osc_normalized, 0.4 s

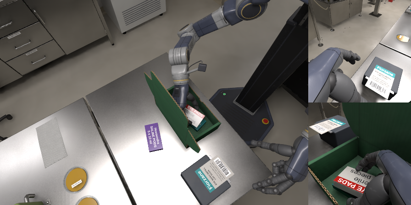R 510 -123 939, -6 59 -81, 98 18 6, 59, tips 14 8 125, 24 80 125, 7 84 126, -10 43 56, -22 42 51. L 556 128 1071, 39 -55 -74, -82 -58 0, 96, tips 15 12 123, 24 -105 124, 6 -106 125, -10 -40 66, -22 -39 59. Base. Camera 765 13 1617, -25 -38 -89, -69 71 -11

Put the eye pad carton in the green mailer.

[0.000, 0.000, 0.000, 0.000, 0.000, 0.000, -0.48, 0.000, 0.000, 0.000, 0.000, 0.028, 0.000, 0.000, 0.015, 0.000, 0.001, -0.010, 0.032, 0.005, -0.009, 0.029, 0.000, 0.000, 0.000, 0.000, 0.000, 0.000, -1.00, 0.000, 0.000, 0.000, 0.000, 0.000, 0.000, 0.000, 0.000, 0.000, 0.000, 0.000, 0.000, 0.000, 0.000, 0.000, 0.000, 0.000, 0.000]
